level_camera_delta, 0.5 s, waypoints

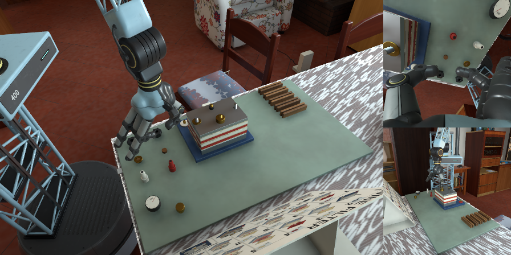R -146 581 537, -2 100 -1, -79 -3 -61, 36, tips 0 -31 158, 30 121 160, 0 29 161, -30 124 157. Base. Camera 709, -7 73 68, 100 9 0

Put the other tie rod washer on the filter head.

R411545477499500500501t500500500i500504496m500500500r500500501 B500500500
